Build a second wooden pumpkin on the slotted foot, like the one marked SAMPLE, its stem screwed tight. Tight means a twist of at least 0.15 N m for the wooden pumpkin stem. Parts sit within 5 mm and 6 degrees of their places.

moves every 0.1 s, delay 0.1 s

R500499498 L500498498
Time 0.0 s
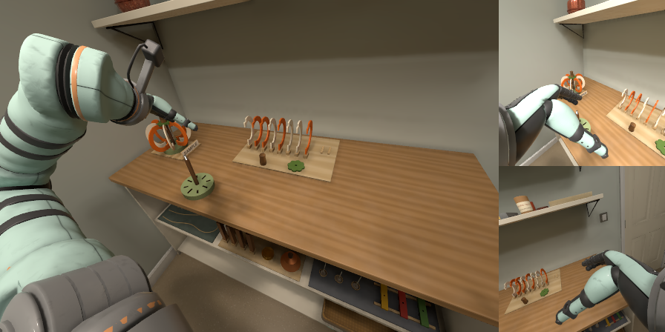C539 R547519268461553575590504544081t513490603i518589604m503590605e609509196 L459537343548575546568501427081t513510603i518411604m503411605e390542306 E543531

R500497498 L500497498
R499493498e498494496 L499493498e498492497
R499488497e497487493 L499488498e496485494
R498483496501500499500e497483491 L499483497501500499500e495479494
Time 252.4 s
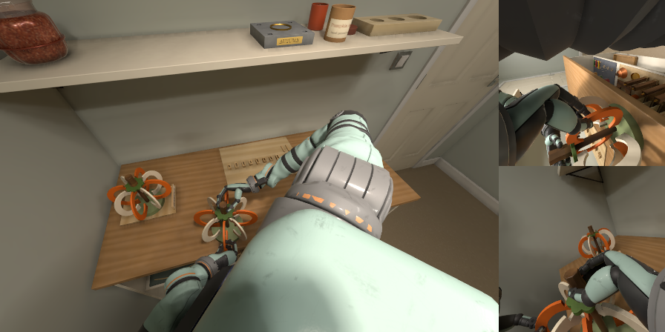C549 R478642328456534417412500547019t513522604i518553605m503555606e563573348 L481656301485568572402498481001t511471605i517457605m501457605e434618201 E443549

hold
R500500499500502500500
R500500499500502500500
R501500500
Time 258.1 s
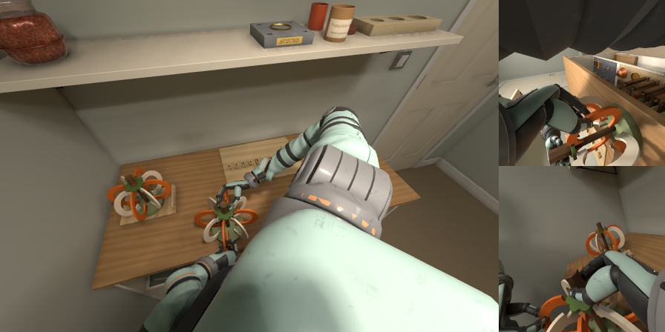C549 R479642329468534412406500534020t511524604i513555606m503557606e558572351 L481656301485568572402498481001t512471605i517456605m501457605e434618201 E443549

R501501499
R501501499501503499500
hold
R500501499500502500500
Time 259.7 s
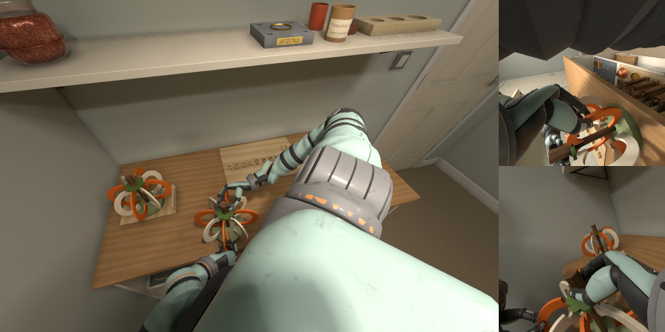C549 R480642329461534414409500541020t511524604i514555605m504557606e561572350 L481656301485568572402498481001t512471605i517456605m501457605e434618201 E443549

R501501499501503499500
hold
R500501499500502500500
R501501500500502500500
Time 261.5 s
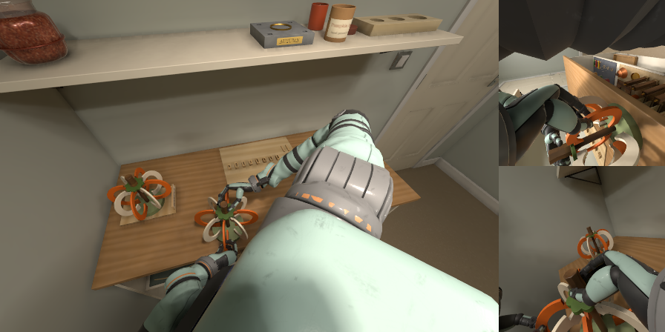C549 R480641329454533418412500548020t511524604i514555605m502557605e564572348 L481656301485568572402498481001t511471605i517456605m501457605e434618201 E443549

R501502499501503499500
hold
R501501499500503500500
hold
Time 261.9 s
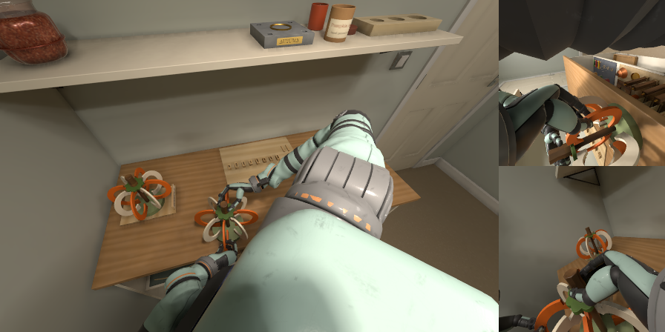C549 R480641329453534419413499550020t511524604i514555605m502557605e565572348 L481656301485568572402498481001t511471605i517456605m501457605e434618201 E443549

R500502499500502499500t503529489i503476490m501489496
R500501499500503499500
R501501499
R500501499500502500500
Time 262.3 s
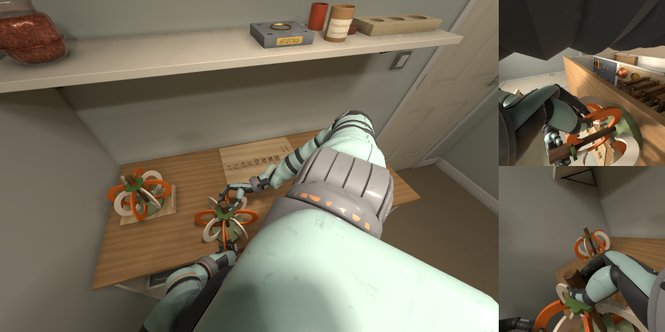C549 R480641329451534420415500552020t511523604i514555605m502556605e565572347 L481656301485568572402498481001t511471605i517457605m501457605e434618201 E443549

R500501498
hold
Rt501530488m501491497
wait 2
Rt500516495i503486495m500495498
R500500498t501500500i500499500m500499500
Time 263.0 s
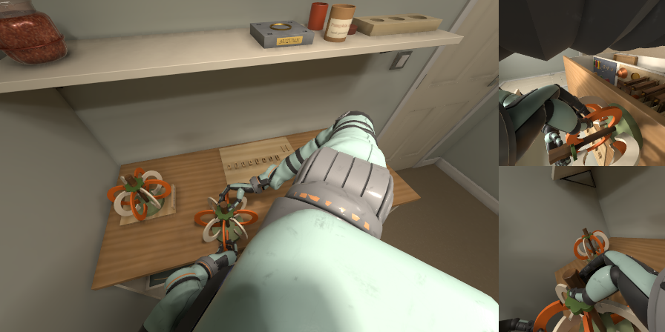C549 R480642329450534420415500553019t511523604i514555605m502555605e566572347 L481656301485568572402498481001t511471605i517457605m501457605e434618201 E443549

Rt500499500i499501500m500501500
Rt500498500i498501500m500502500
R499499498500497500500t499498500i499502500m500502500
R499498498500492500500t499498500i499502500m500503500
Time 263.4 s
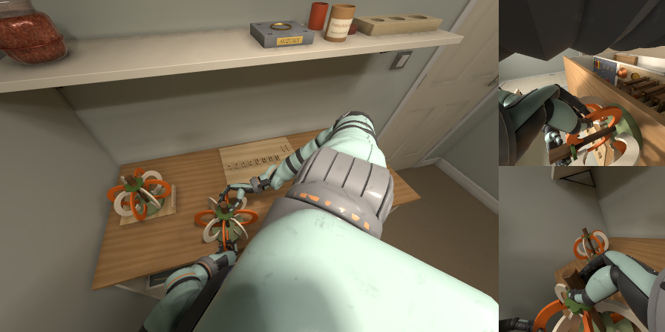C549 R480642329450534420415500553024t512521604i513557606m502557605e566572347 L481656301485568572402498481001t511471605i517456605m501457605e434618201 E443549

R498498499501489500500t500492500i501508499m501509500
R498498500501488499500t501493500i502509499m501510500
R498498500500489499500i504507499m502506500
R499498499500493500500t501498500i503502500m501501500
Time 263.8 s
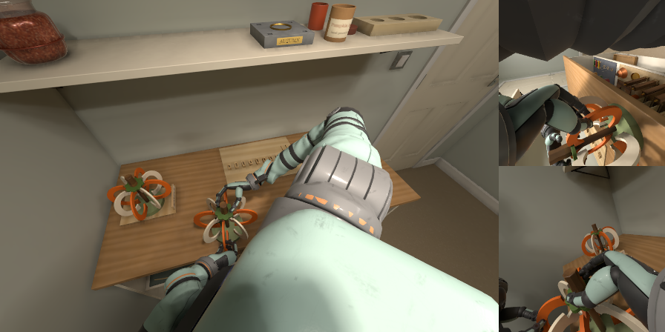C549 R480642329464535413408500538039t512514604i514565605m502566605e561571350 L481656301484568572402498481001t512470605i517456605m501457605e434618201 E443549

R500498499500496500500
Ri501499501
Rm500499500
Ri501499500
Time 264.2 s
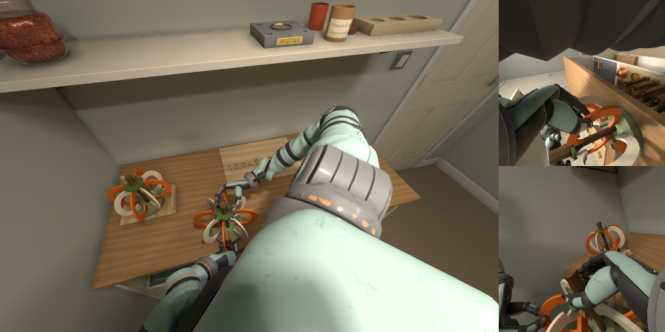C549 R480641329469534411406500533040t512513604i517566606m503566605e558571351 L481656301484568572402498481001t512470605i517456605m501457605e434618201 E443549

R499499499t500503500i501497500m500497500
R498499499500499500500t500505500i500494500m500495500
R497500498501497501500i500495500m500495500
Rt500505500i500494500m500495500
Rt500504500i500494500m500495500
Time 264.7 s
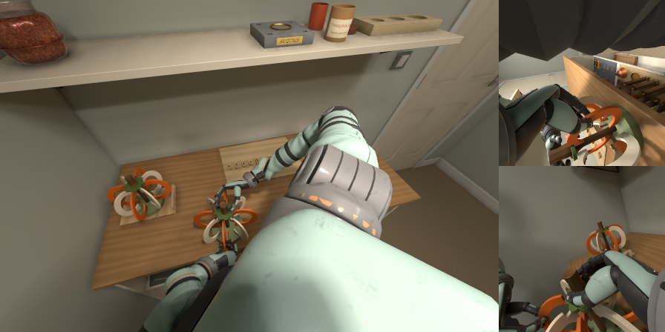C549 R479642329471535411405500531032t513517604i518561606m503561605e557572351 L481656301484568572402498481001t512470605i517456605m501457605e434618201 E443549

Rt500504500i500494500m500495500
Rt500504500i500494500m500495500
Rt500501500i500498500m500499500
Rt501512497i500492497m500496498
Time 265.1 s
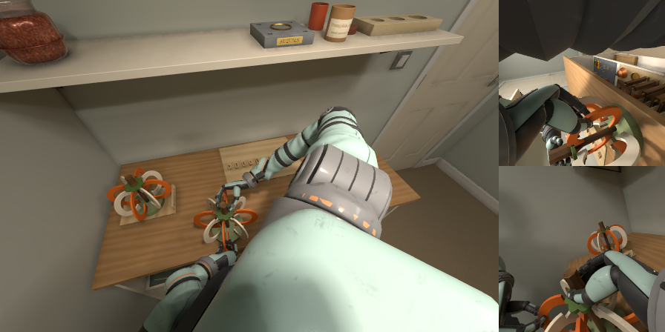C549 R479642329471535411405499531024t513520605i518556606m503557606e557572351 L481656301485568572402498481001t512470605i517456605m501457605e434618201 E443549

Rt502523492i499485494m500493497
Rt503532487i499479491m501490496
Rt503530487
Rt503530487i499479491m501489495
R500499499
R500500499i499478491
R500500499500502500500
R501500499500504500500
R501499499500506500500
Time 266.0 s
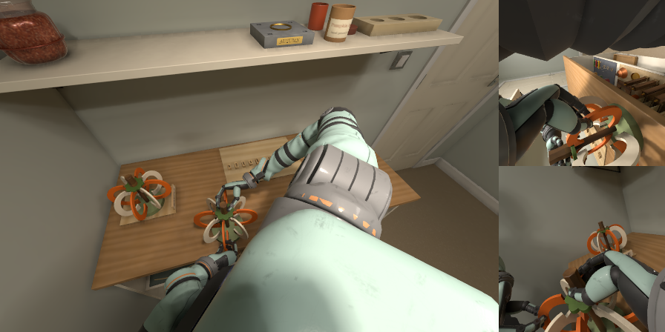C549 R479642329470535411405499532020t514523604i520554605m504556605e557572351 L481656301485568572402498481001t512470605i517456605m501457605e434618201 E443549

R501499499500507500500
R501499498500506500500
R501499498500505500500
hold
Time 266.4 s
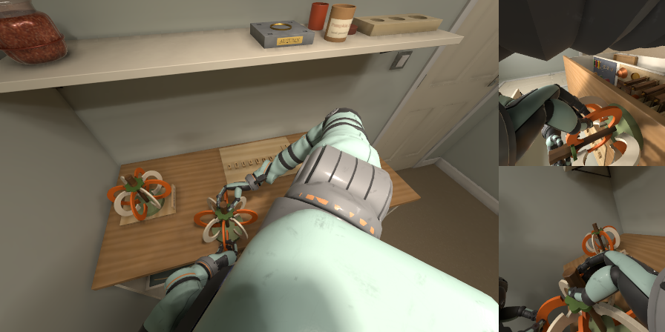C549 R479642329462534414408500540020t514523604i522554605m504556605e560572350 L481656301485568572402498481001t511471605i517456605m501457605e434618201 E443549

R500499499500502501500
R500499499500503501500
R500499498501503500500
R500499498501503500500
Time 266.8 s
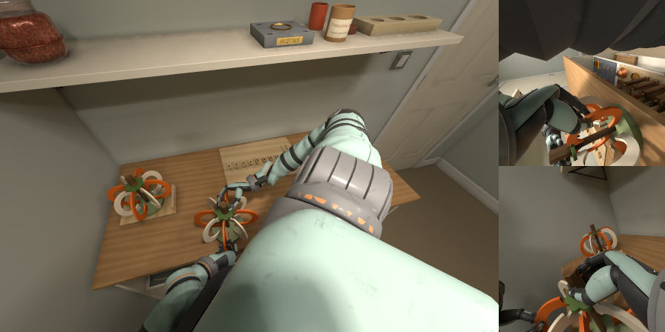C549 R479642329459534415410500543020t514523604i522554605m504556605e562572349 L481656301485568572402498481001t511471605i517456605m501457605e434618201 E443549

R500499498500503501500
R500499498500503501500
R499499498500503500500t503529488m500488496
R499499498500503500500
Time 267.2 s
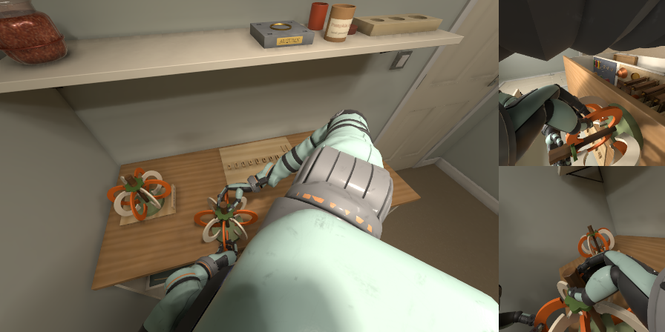C549 R479642329456535417411500546020t514523604i522554605m504556605e563572348 L481656301485568572402498481001t511471605i517457605m501457605e434618201 E443549

R500499499500503501500
R500499499500503501500
R500499499500504500500t504529488i495477490m499487495
R500499499500504500500
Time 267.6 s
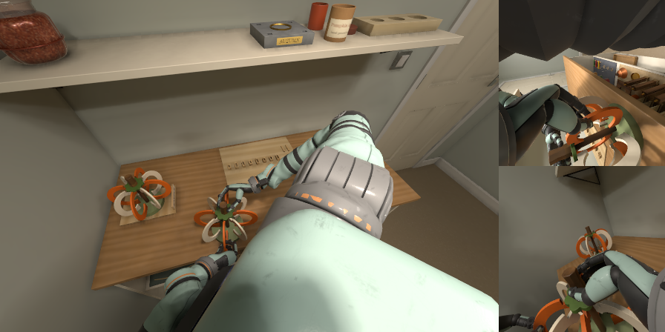C549 R479642329453534419413500550020t514523604i522554606m505557606e564573348 L481656301485568572402498481001t511471605i517457605m501457605e434618201 E443549

hold
R500500499500502500500i501478491
R500501499500503500500
hold
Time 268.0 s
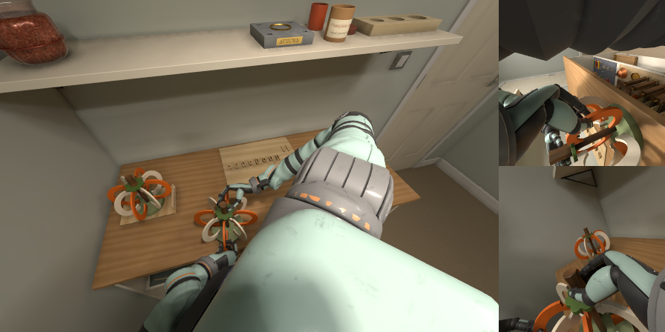C549 R479642329450534420415500553020t512523604i516555605m503556605e566573347 L481656301485568572402498481001t511471605i517457605m501457605e434618201 E443549

Ri495477490
hold
hold
R499499498t503523492i498482493m501492497
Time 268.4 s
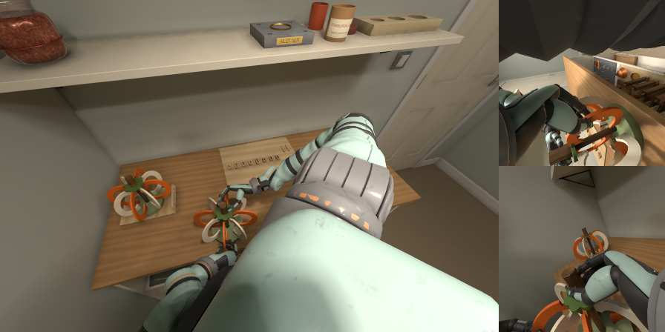C549 R479642329449534421416500554019t514523604i519555606m503555605e566573346 L481656301484568572402498481001t511471605i517457605m501457605e434618201 E443549

R499499498t501508498i501493498m501497499
R500498498t501500500i503500500m500501500
R500498499501500499500t501499500i502501500
R500498498504500498500t501498500i501502500m500502500
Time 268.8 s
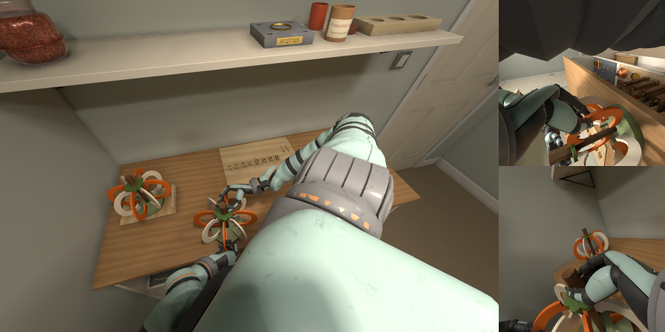C549 R479642329449534421416500554021t513522604i519555606m503556605e566573346 L481656301484568572402498481001t511470605i517457605m501457605e434618201 E443549

R499497498508500495500t501498500i501502500m500502500
R499496497514500492500t500494500i501506500m500506500
R499495497518499490500t499490500i499511499m500511499
R499494497521499487500m501509500
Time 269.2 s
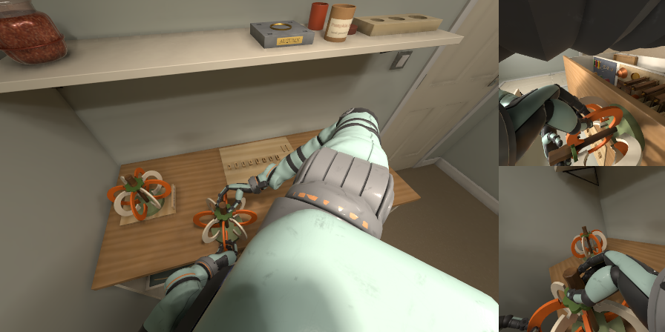C549 R479642328452548427416499554027t514519604i520559606m503559605e568569346 L481656301484568572402498481001t511470605i517457605m501457605e434618201 E443549

R498495496524499486500t499495500i498506500
R498497495525499485500
R499499495525499485500i499500500e508508492
R499500496524499486500
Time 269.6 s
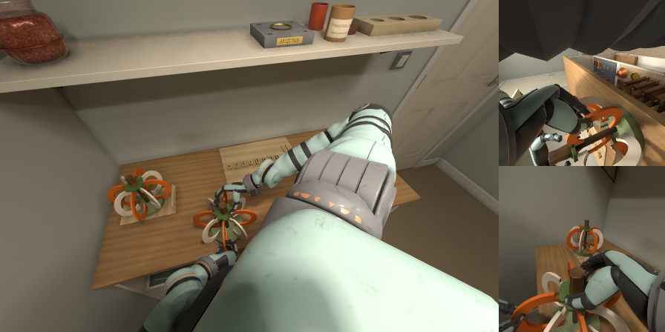C549 R479642328466579448415498552044t513511604i519568606m504568605e573566344 L481656301485568572402498481001t511470605i517457605m501457605e434618201 E443549

R497501497523500487500
R497503497519500489500
R498502497515499491500
R499501497511499493500
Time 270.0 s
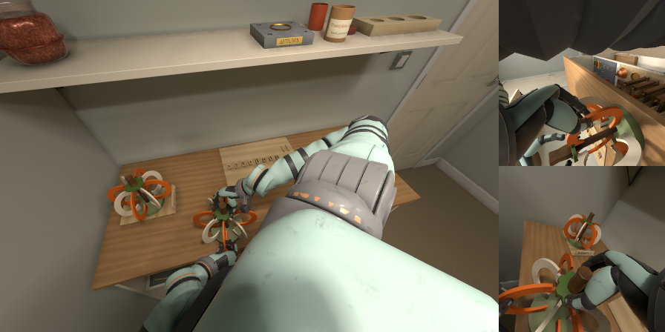C549 R479643328482595475414497551044t513511604i518568605m504568605e572573342 L481656301484568572402498481001t511470605i517457605m501457605e434618201 E443549

R500501498508500495500
hold
hold
hold
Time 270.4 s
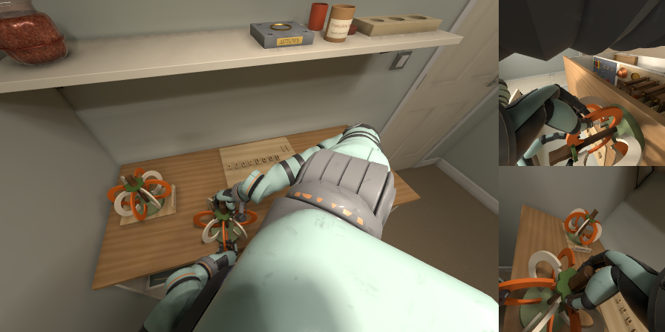C549 R479644327491599490413497550044t513511604i518568605m504568605e570578342 L481656301484568572402498481001t511470605i517457605m501457605e434618201 E443549

hold
hold
R500500499
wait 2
R500500500
R499503500500497500500
R498506499500495499500
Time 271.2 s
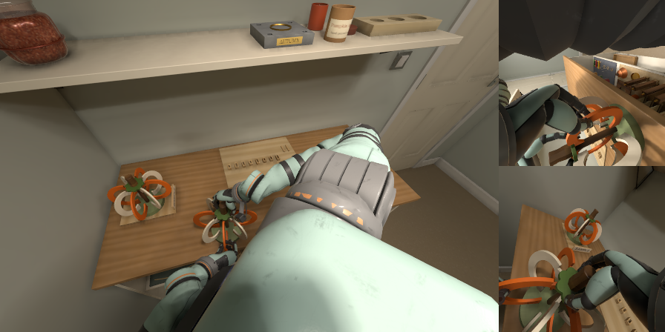C549 R479645328490599490413497549044t513511604i518568605m504567605e570578342 L481656301484568572402498481001t511470605i517457605m501457605e434618201 E443549

R499508499499497499500m499501501
R499508499
R500509499
Rm500502503
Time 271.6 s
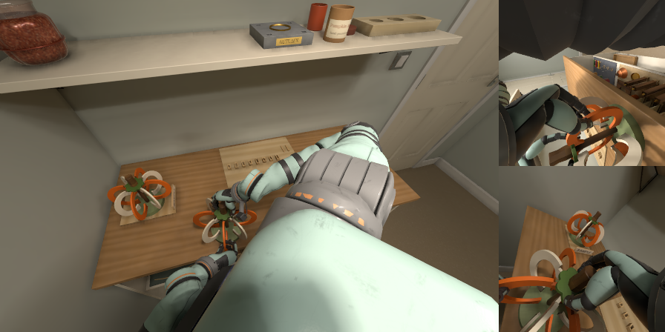C549 R478645328491599490411496546044t513510604i518568605m503566603e569577343 L481656301484568572402498481001t511470605i517457605m501457605e434618202 E443549

Rm501503503
Rt499502501
R500508499499501499500m501503504
R500508499499503499500m501504504
R499508499499504499500
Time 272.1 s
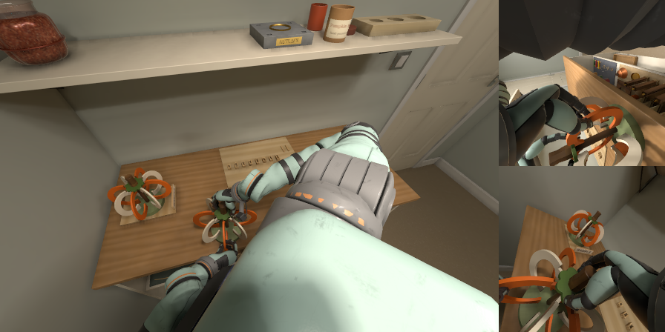C549 R478645328491599490412497547044t513510605i518568605m504566604e569577343 L481656301484568572402498481001t511470605i517457605m501457605e434618202 E443549

R499509499499505499500m500504504
R500509499498505499500m500505504
R500508499498505499500t501503500
R500508499498505499500
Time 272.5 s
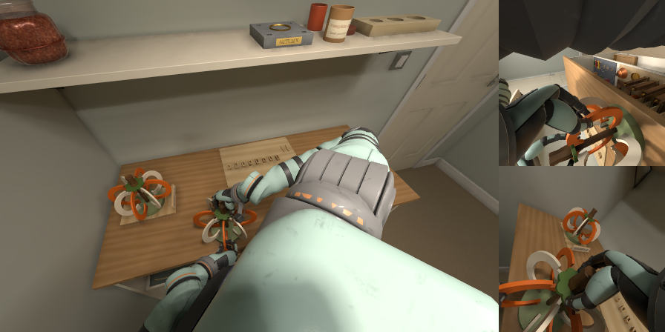C549 R478645328490599491415496553044t511510605i518568605m504567605e570580341 L481656301484568572402498481001t511470605i517457605m501457605e434618202 E443549

R500509500498505499500m499505503
R500509500498505499500t503503500m498506503
R500509499498505498500t504503500
R500509500499505498500t505503500
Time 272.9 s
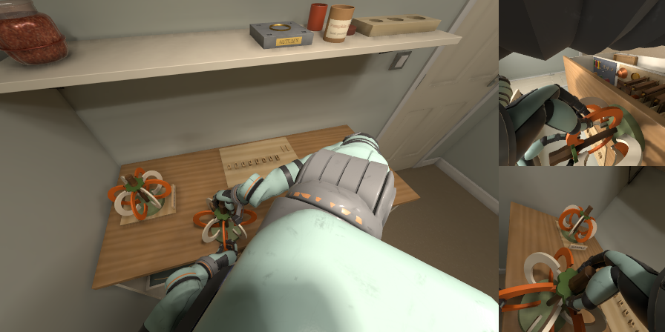C549 R478645328489599491419496558044t510511605i518568605m505567605e571583339 L481656301484567572402498481001t511470605i517456605m501457605e434618202 E443549

R500509501498504499500
R500508501t505503500m497505503
Rt506503500
hold
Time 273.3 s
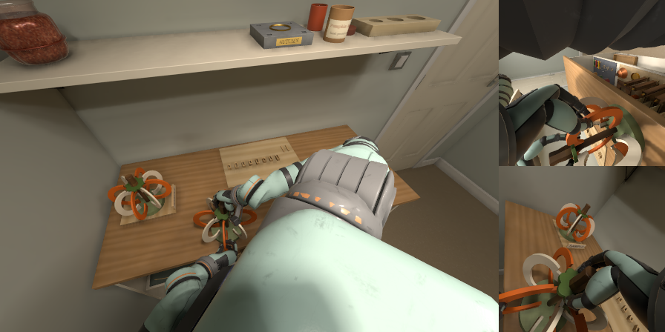C549 R478645328488599492421495561044t513511605i518568605m504568605e571584338 L481656301484567572402498481001t511470605i517456605m501457605e434618202 E443549

Rm497505503
Rt501500500i500502500m497508503
R500503500t500493500i500508500m497515502
R500498499498502498500t499491500m497517501
R499498501496505501500t498492500m497517500
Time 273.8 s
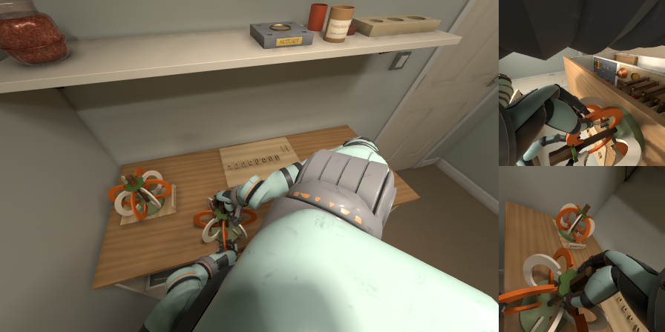C549 R478645328488599492421495561044t516512605i518569605m503568606e571585338 L481656301484567572402498481001t511470605i517456605m501457605e434618202 E443549

R498498501494507506500t497495500m500505499
R500497499494509508500t498498500m502495499
R500497498494509508500m503492499
R500498499495508507500
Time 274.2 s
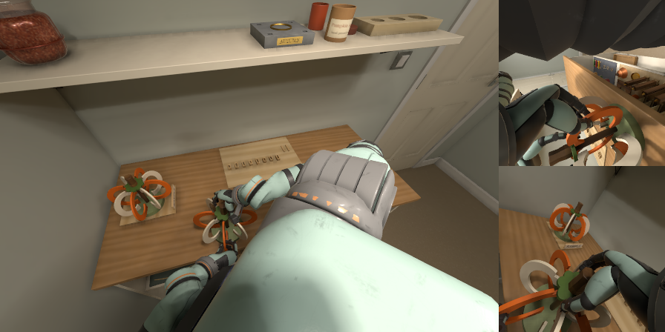C549 R478644327482598487426496568064t514503605i518576605m501584606e574586333 L482656301485568572402498481001t511470605i517456605m501457605e434618201 E443549

R500499500496506505500
R500501500498504503500
R499503499
R499503499
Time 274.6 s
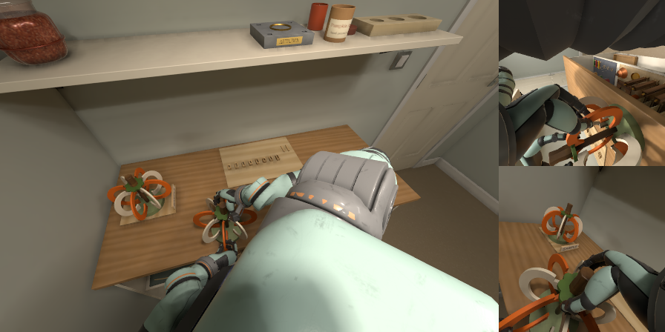C549 R478644327471594482435495576061t513502605i518576605m503576605e577588330 L481656301484568572402498481001t511470605i517456605m501457605e434618201 E443549

R500502499
hold
R500500499
hold
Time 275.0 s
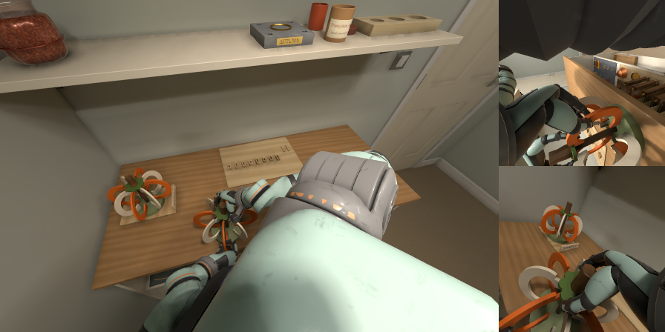C549 R478645327471594483435494576061t513502605i518576605m503576605e577589329 L481656301484568572402498481001t511470605i517456605m501457605e434618201 E443549

hold
hold
R499500499t500504500i500494500m500495500
hold
Ri500494500m500499500
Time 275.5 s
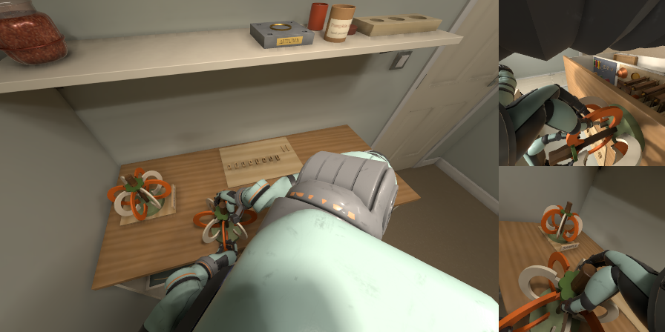C549 R478646327471594483435494576061t513502605i518576605m503576605e577589329 L481656301484568572402498481001t511470605i517456605m501457605e434618201 E443549

Rt500505500m500498500
Rt500518499i499491499m500494499
R500500499t501530496i499483498m500489499
R500501499t502533494i499481497m500487498
R500503499t502534493i499478496m500485498
